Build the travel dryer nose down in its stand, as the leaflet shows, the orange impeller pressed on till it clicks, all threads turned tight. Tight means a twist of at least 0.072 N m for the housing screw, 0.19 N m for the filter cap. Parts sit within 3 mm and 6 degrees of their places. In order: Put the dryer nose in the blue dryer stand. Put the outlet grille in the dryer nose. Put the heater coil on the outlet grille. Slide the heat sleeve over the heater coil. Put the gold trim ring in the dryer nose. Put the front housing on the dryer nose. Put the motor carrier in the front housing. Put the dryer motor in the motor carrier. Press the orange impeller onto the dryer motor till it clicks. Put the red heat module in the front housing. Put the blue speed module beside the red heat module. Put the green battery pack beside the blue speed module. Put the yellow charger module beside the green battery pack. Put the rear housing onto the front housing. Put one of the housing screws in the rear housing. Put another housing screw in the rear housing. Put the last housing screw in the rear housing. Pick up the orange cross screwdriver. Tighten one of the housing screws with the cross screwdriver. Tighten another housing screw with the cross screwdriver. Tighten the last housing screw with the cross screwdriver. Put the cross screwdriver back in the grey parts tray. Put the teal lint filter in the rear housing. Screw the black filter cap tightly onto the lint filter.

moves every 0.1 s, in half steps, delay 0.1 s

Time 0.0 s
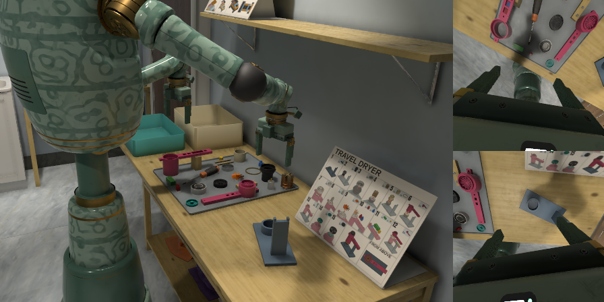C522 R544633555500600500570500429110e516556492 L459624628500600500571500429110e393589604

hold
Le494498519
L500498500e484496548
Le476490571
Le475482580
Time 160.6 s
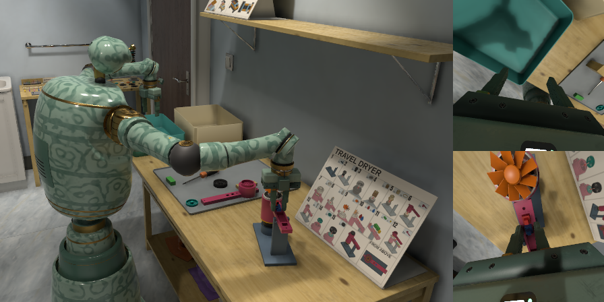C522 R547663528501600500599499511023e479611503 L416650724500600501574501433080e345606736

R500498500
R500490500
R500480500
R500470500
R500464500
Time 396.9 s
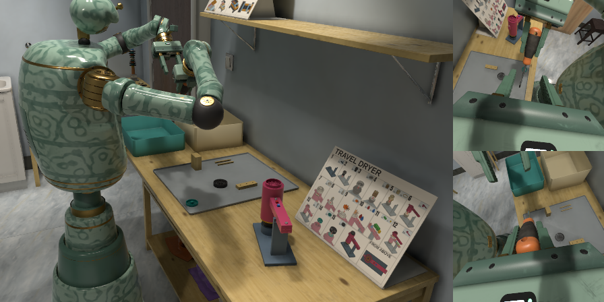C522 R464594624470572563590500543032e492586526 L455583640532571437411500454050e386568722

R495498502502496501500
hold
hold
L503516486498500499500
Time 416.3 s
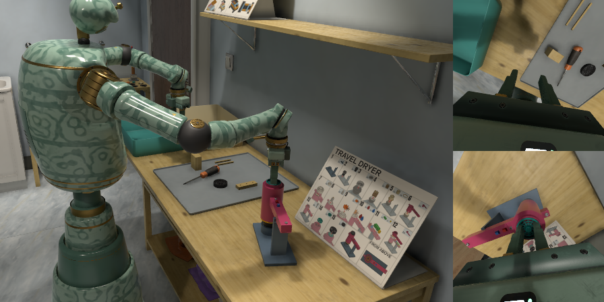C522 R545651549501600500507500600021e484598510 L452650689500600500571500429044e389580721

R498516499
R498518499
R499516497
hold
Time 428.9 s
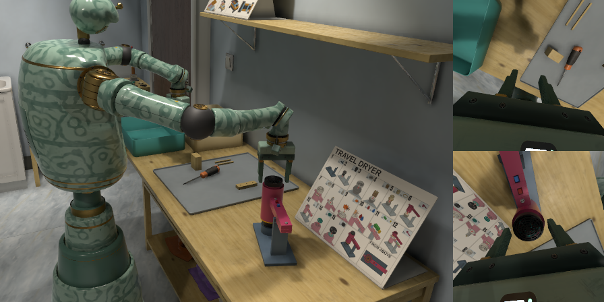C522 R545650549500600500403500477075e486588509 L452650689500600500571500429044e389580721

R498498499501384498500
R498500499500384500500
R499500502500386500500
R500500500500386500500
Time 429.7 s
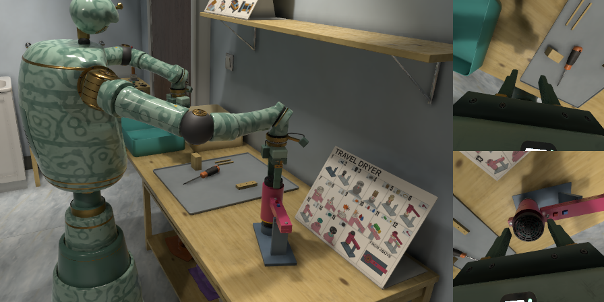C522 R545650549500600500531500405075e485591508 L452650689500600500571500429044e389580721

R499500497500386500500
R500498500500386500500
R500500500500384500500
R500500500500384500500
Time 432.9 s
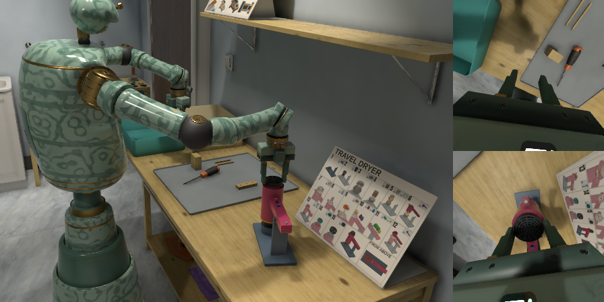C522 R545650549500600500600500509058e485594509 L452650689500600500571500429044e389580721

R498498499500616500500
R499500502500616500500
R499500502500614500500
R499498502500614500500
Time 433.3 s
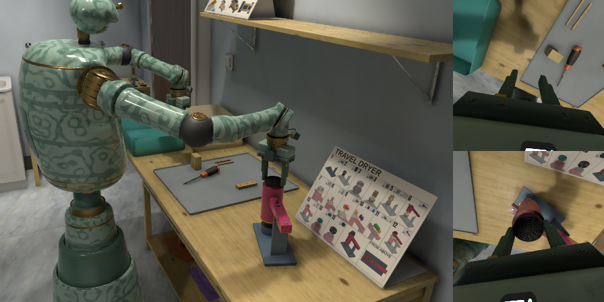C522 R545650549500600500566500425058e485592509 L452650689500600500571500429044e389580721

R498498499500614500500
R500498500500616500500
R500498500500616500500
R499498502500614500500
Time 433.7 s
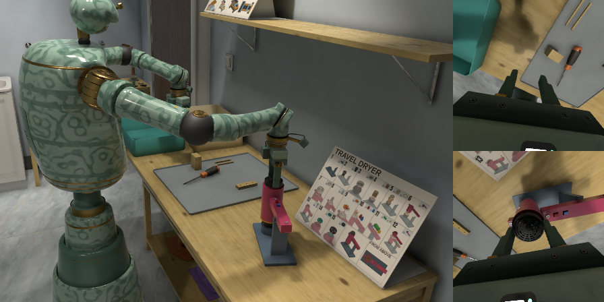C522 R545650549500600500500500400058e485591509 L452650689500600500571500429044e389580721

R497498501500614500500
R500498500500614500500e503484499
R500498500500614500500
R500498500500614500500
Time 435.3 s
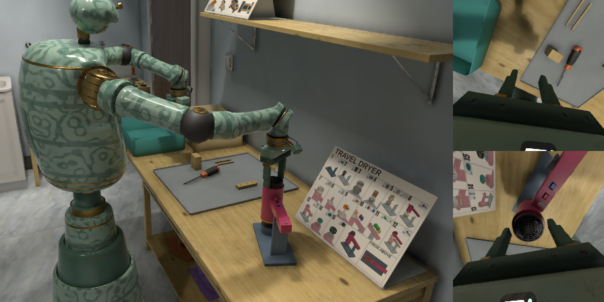C522 R545650549500600500456500410075e486590509 L452650689500600500571500429044e389580721

R498500499500378500500
R498500499500380500500
R498500499500380500500
R500498500500380500500
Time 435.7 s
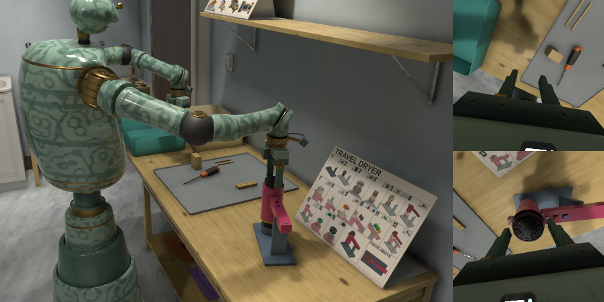C522 R545650549500600500530500405075e485592509 L452650689500600500571500429044e389580721

R500498500500380500500e498500499
R500500500500378500500
R498500499500380500500
R498500499500378500500
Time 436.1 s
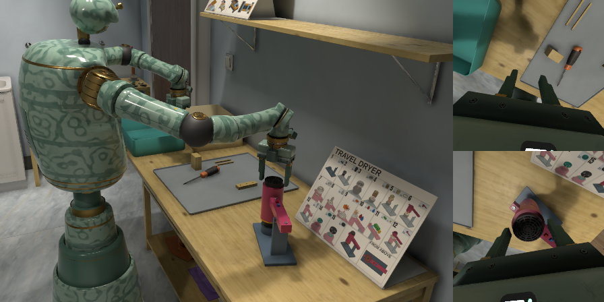C522 R545650549500600500592500462075e485593509 L452650689500600500571500429044e389580721

R500498500501378498500
R500498500501380498500
R500498500499380497500
R500500500498380499500
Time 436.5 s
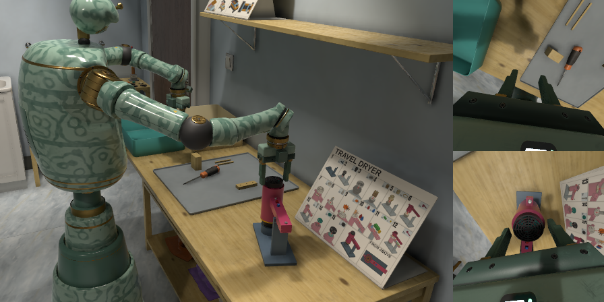C522 R545650549500600500583500556075e485596510 L452650689500600500571500429044e389580721

R500500500500388500478
R498500499500428500500
R498498499500472500500
hold
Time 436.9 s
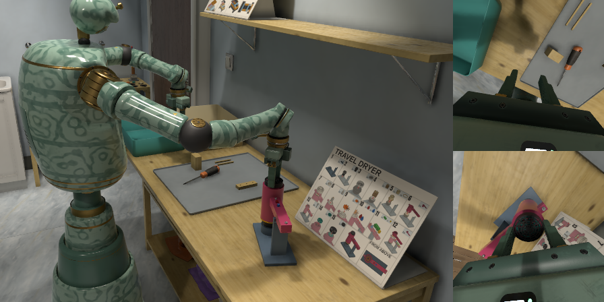C522 R545650549500600500534500594058e484597510 L452650689500600500571500429044e389580721

R500498500
R500498500500500500493
R500498500500500500504
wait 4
R498498499501540498500
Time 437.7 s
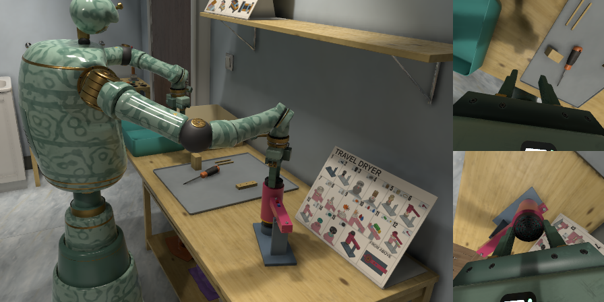C522 R545650549499600500532500595058e485597511 L452650689500600500571500429044e389580721

R498498499500578500500
R498498499500594500500
R500500500500596500500
R498498499500596500500
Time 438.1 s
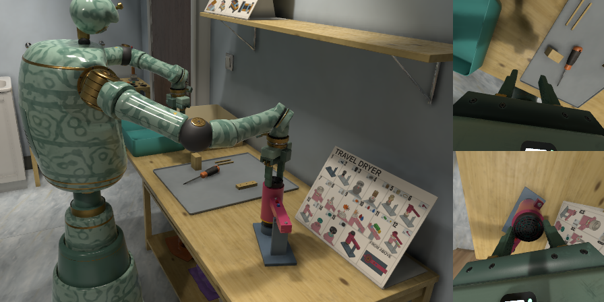C522 R545650549500600500575500566058e485596510 L452650689500600500571500429044e389580721

R498498499500596500500
R498498499500596500500
R500498500500592500500
R500498500500578500500
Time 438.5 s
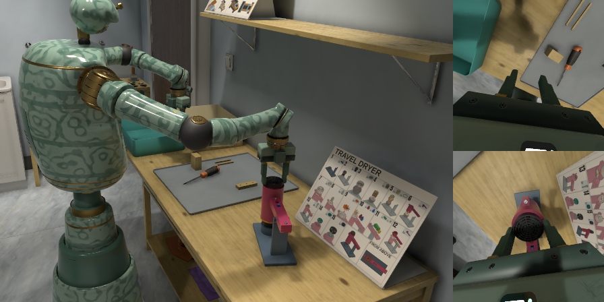C522 R545650549500600500599500511058e485595509 L452650689500600500571500429044e389580721

R498498499500564500500
R498498499500554500500
R498498499500552500500
R500498500500552500500
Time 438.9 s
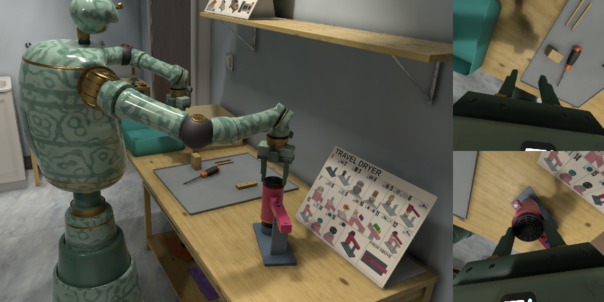C522 R545650549500600500593500462058e485594509 L452650689500600500571500429044e389580721

R499498502500552500500
R497498501500552500500
R497498501500552500500
R498498499500552500500
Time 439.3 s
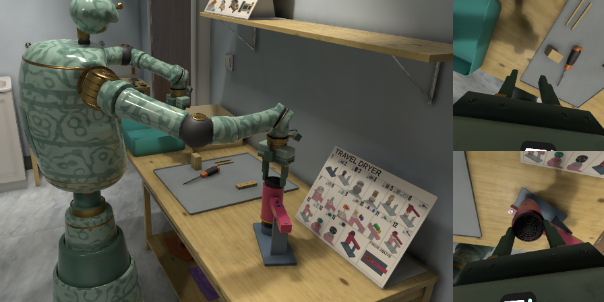C522 R545651549500600500572500431058e485593509 L452650689500600500571500429044e389580721

R500498500500552500500
R500498500500552500500
R497498501500552500500
R497498501500552500500
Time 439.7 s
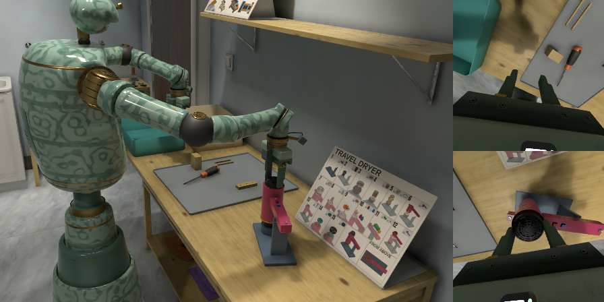C522 R545651549500600500541500409058e485592509 L452650689500600500571500429044e389580721

R498498499500552500500
R500498500500552500500
R500498500500552500500e503486499
R500498500500552500500
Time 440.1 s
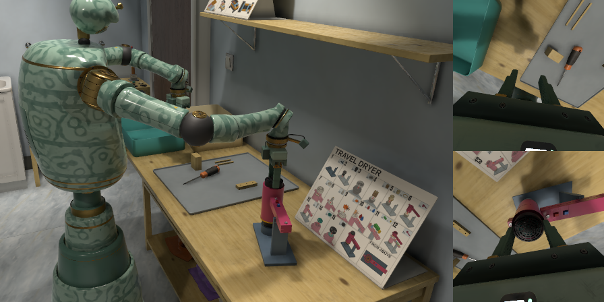C522 R545651549500600500500500400058e485591509 L452650689500600500571500429044e389580721

R498496499500552500500
R498496499500552500500
R498498499500550500500
R497498501500538500500
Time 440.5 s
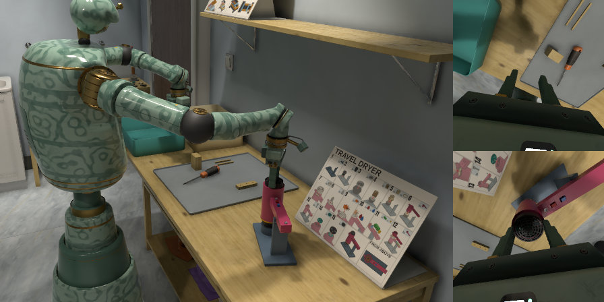C522 R545651549500600500464500407058e486589509 L453650689500600500571500429044e389580721

R498498499500488500500
hold
hold
hold
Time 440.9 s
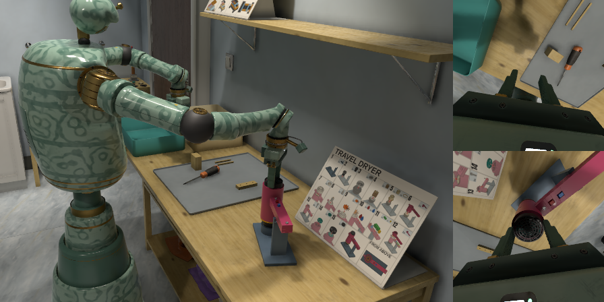C522 R545651549500600500464500407058e486590509 L452650689500600500571500429044e389580721

hold
R500498500500504500500
R500498500500510500500
R498498499500510500500
hold
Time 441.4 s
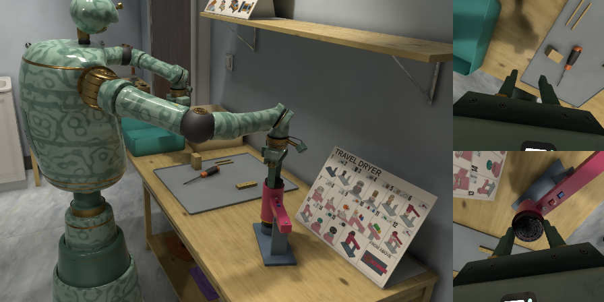C522 R545651549500600500460500408058e486590509 L453650689500600500571500429044e389580721

R497498501
hold
R497498501500502500510
hold
hold
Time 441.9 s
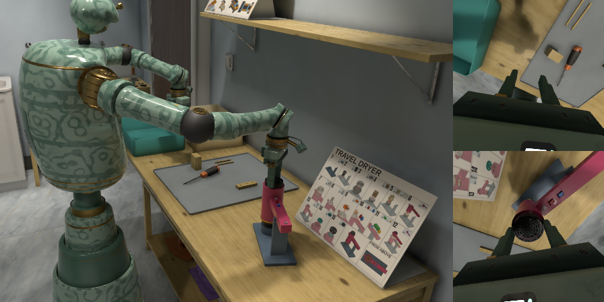C522 R545651549500600500460500408068e486590509 L453650689500600500571500429044e389580721

hold
hold
hold
R498474499
R498450499
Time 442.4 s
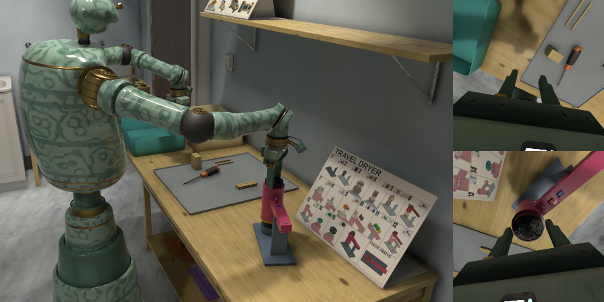C522 R545650549500600500459500409068e486590509 L452650689500600500571500429044e389580721

R487446502
R474454506
R455452511
R437444515
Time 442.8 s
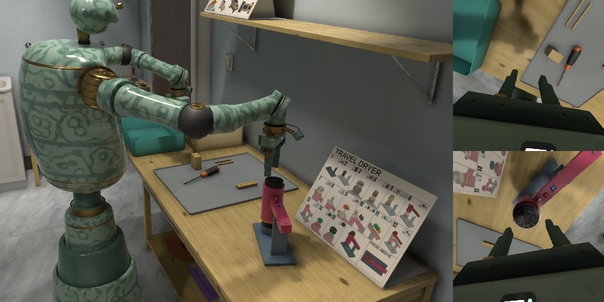C522 R540638551501600500459501409068e484584504 L452650689500600500571500429044e389580721

R427442516
R427444516
R439456514
R457470510
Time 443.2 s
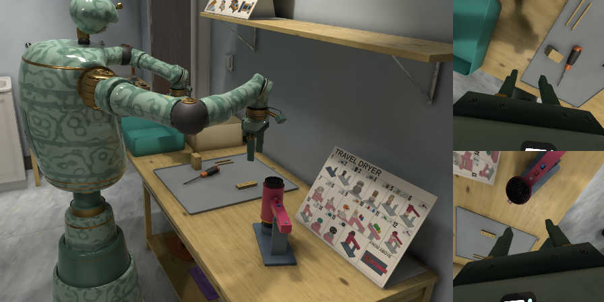C522 R527628554501600500459501409068e482580499 L452650689500600500571500429044e389580721

R476486505
R492494502499500502500
hold
hold
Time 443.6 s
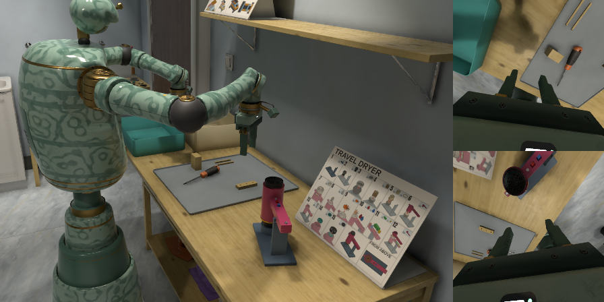C522 R523625555500600500459500409068e481578497 L452650689500600500571500429044e389580721

hold
hold
hold
hold
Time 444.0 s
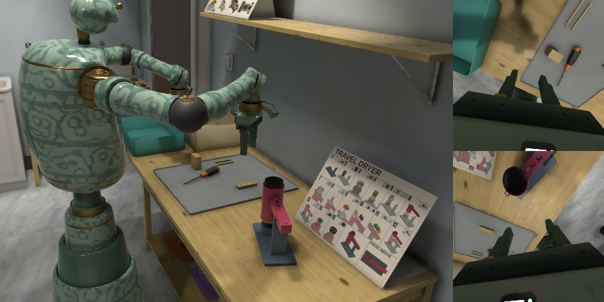C522 R523625555500600500459500409068e481578497 L452650689500600500571500429044e389580721

hold
hold
hold
hold
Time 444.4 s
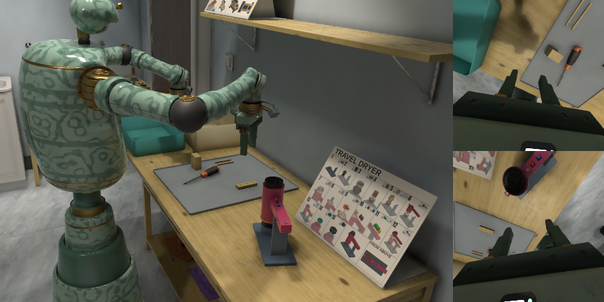C522 R523625555500600500459500409068e481578497 L452650689500600500571500429044e389580721

done
